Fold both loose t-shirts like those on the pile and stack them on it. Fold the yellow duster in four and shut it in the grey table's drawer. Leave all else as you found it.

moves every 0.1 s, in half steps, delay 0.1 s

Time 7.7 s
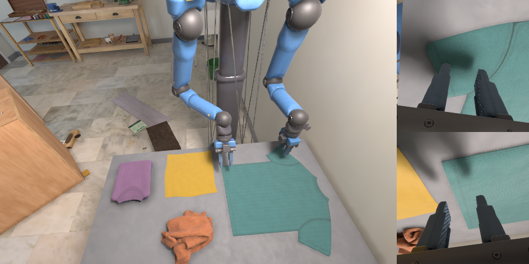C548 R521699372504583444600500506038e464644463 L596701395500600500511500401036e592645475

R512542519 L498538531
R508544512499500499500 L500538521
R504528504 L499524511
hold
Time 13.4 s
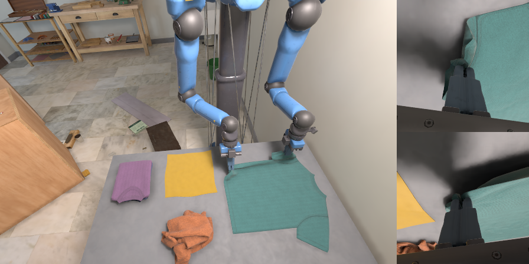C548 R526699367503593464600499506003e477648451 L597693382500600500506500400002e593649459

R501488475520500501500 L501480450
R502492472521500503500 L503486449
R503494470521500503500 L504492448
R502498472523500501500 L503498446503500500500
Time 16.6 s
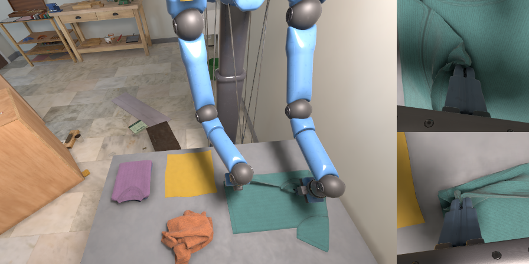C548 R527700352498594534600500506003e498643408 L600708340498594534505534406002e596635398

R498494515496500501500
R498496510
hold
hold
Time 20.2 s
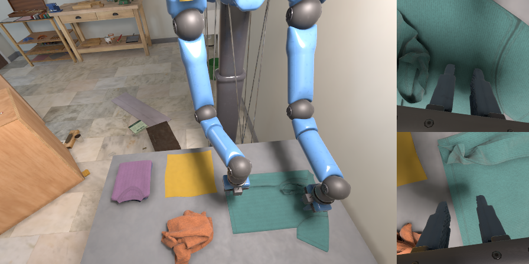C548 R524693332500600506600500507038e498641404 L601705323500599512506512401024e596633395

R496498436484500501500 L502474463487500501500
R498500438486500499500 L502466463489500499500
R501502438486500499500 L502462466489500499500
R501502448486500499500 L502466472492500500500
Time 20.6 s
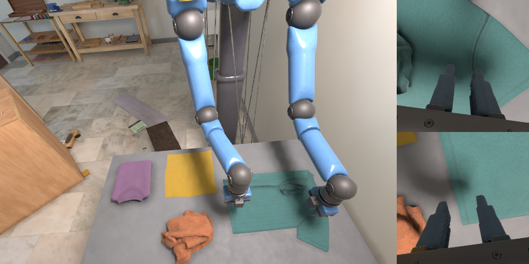C548 R524693318500600496600500507038e499637397 L601698315500600503506503400024e597632393

R500500465490500498500 L501474480494500500500
R501500483494500500500 L500486492
L500494497
L500498500
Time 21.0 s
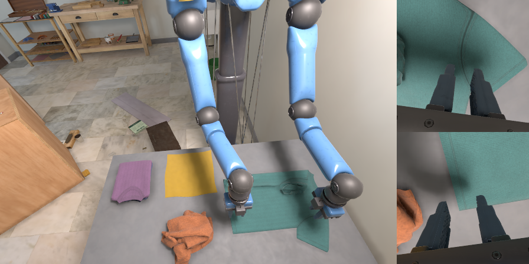C548 R524693313501600491600500507038e500636395 L601695312500600501506501400024e597631392

hold
R500500503500500500486 L500500503
R499502520 L499502517
R496504541503500500500 L498504537
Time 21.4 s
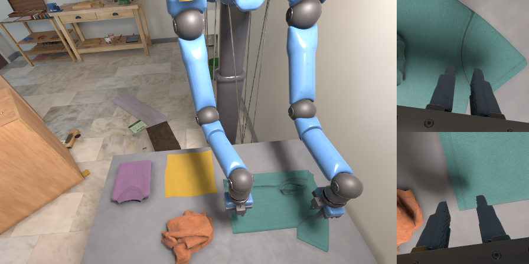C548 R524693315501600491600500507038e500637396 L601695314500600500506500400024e597632393

R497508565506502500500 L495506561
R497510583506502500500 L496506576
R498512593506500500500 L497510583
R496514592506500500500 L497510583
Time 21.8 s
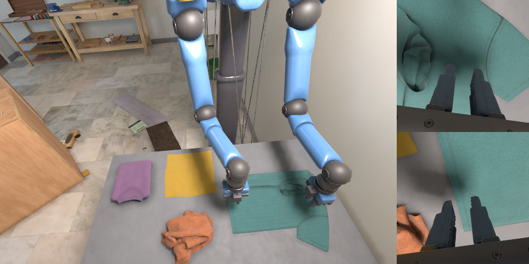C548 R523695331501600495600500506024e496644410 L600696329500600500506500400024e596641409

R497514589507500502500 L496510582500500500500
R497514586508500500500 L494510578
R496510571 L495510563
R497508551503500500500 L498506545
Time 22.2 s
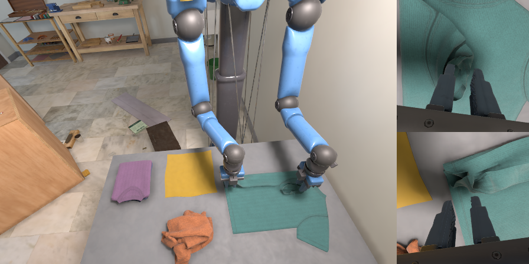C548 R522698349500600499600500506024e492648424 L599698345500600500506500400024e595647425

R500504527503500500500 L499502525
hold
hold
hold
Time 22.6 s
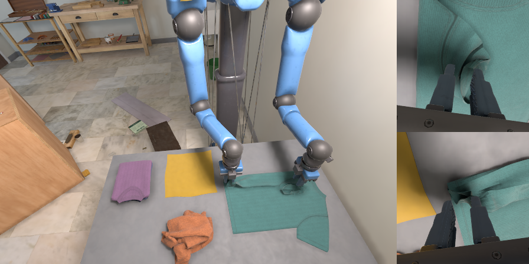C548 R522699353500600500600500506024e491648426 L599699349500600500506500400024e594647428

hold
hold
R500500503500492500504 L500500500
R501500501500484500500
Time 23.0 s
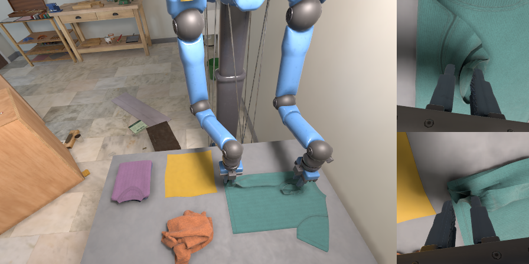C548 R522699353500600500600500508024e491648426 L599699349500600500506500400024e594647428

R501500501500474500500
R501500501500468500500
R501500501500466500500
R501498501500464500500
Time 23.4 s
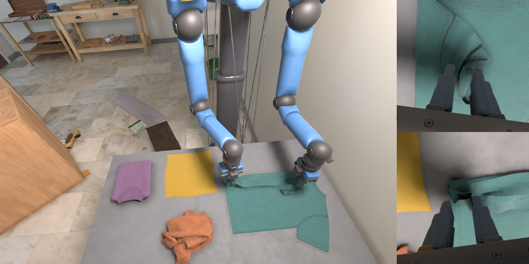C548 R522699353500600500595500530028e491648427 L599699348500600500506500400024e594647428

R503498503500464500500
R503500503500466500500 L500500500
R501502501500466500500
R501500501500464500500 L500502500
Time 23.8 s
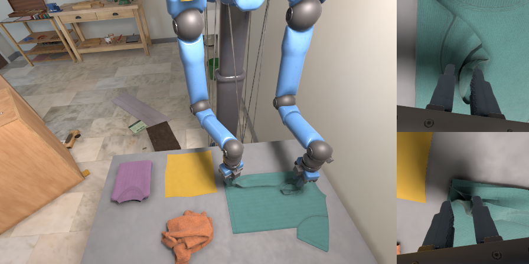C548 R523699354500600500584500554028e491648427 L599699348500600500506500400024e594647428

R500500503500464500500
R500500503500466500500
R501500501500466500500 L500502500499500501500
R503500503500464500500
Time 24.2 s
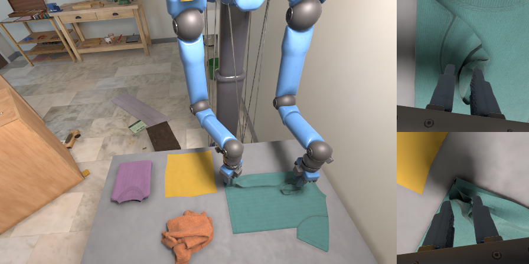C548 R523699354500600500563500577028e491648427 L599700348500600500506500400024e595647428

R503502503500464500500 L500502500
R501502501500466500500 L500502500
R501502501500466500500 L499504501
R501502501500464500500
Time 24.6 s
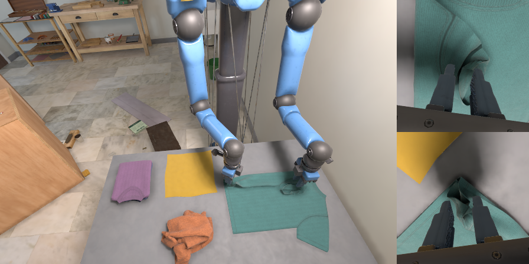C548 R523700354500600500544500590028e491648427 L599700348500600500506500400024e595647428

R501502501500464500500 L500502500
R503502503500466500500 L500504500
R501502504500466500500 L500504500
R500502503500466500500 L500504500
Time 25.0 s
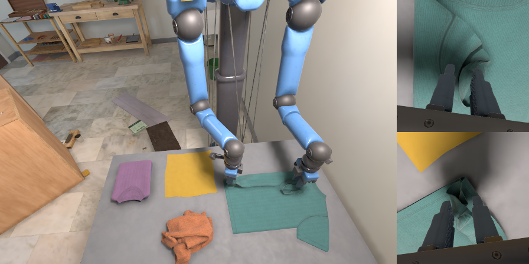C548 R524700355500600500514500599028e491648428 L599701348500600500506500400024e594647428

R501502501500466500500 L500504500
R501504501500466500500 L500506500
R501514501500478500500 L500518500
R501524501500490500500 L499528501
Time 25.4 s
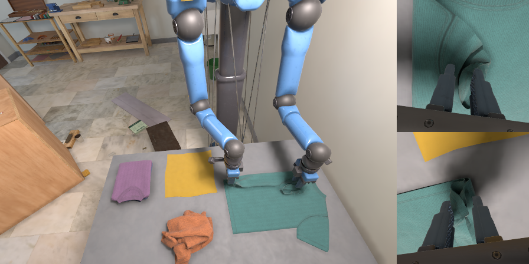C548 R524702355500600500495500600028e491648428 L599703348500600500506500400024e595647428

R501526501 L499530501
R501522501 L500526500
R500512503 L500514500
R500504500
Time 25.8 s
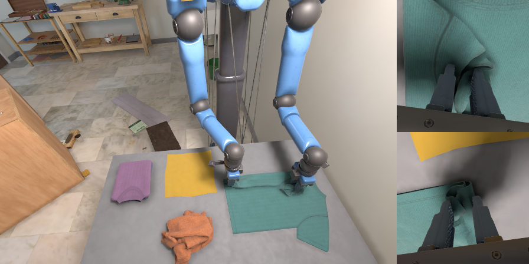C548 R524706356500600500494500600028e491648428 L599709348500600500506500400024e594647428

R500500500
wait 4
R500500500500500500490 L500500500500502500490
L500500500500502500490
L500500500500500500490
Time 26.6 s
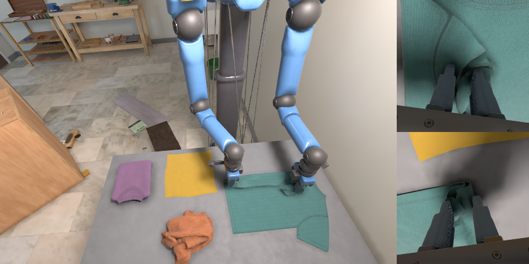C548 R524707356500600500494500600028e491648428 L599709348500600500506500400024e594647428

hold
hold
hold
R500500500500500500491 L500500500500500500494
hold
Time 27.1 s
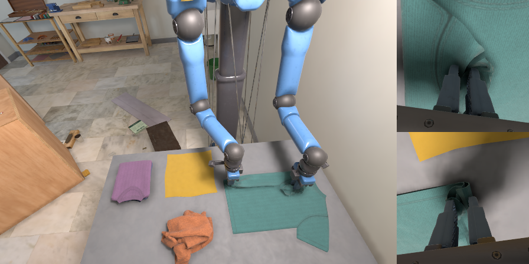C548 R524707356500600500494500600011e491648428 L599709348500600500506500400014e594647428

L500500500500500500494
hold
hold
hold
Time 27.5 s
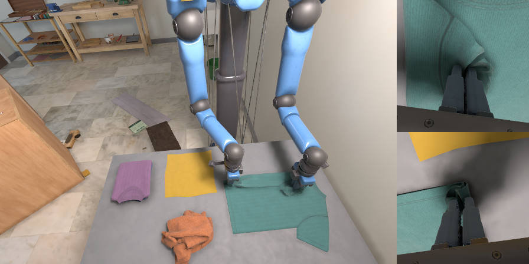C548 R524707356500600500494500600009e491648428 L599709348500600500506500400007e594647428

R500498500500500500495 L499500501500500500495
hold
hold
hold
hold
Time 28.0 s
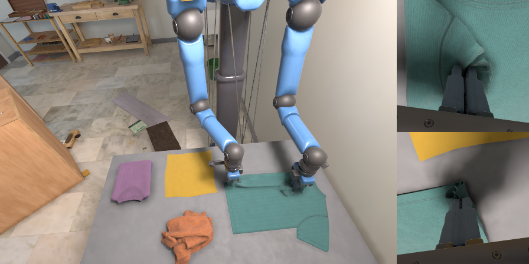C548 R524706356500600500494500600002e491648428 L599709348500600499506500400002e594647428

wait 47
L500500500500500500519
hold
hold
hold
hold
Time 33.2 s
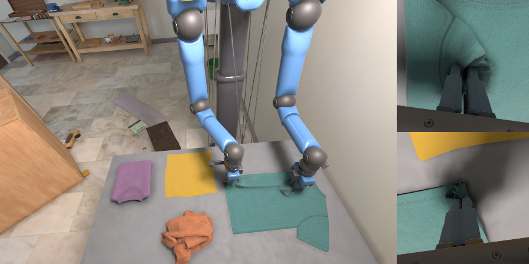C548 R524706356500600500494500600002e491648428 L599709348500600500506500400021e594647428

hold
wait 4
R499498496503500500500
R498494489507500499500 L500498500
R495494483511500501500 L499496499
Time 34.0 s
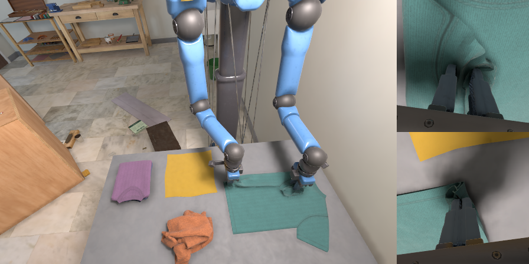C548 R524706354500600503494497600002e492648426 L599709348500600500506500400021e594647428

R493498480515500502500 L497492497501498499500
R494500478517500501500 L493482498
R494500478517500501500 L489472497500500500500
R493500480517500501500 L485470498
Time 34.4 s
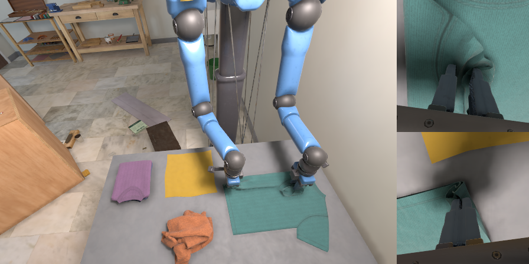C548 R523706350499599513494487599002e495646416 L598706348500600500507500400021e594647428

R493502480516500499500 L482472495
R494506481514500501500 L479476495
R495508483514500501500 L479480495
R496506487513500502500 L483486496
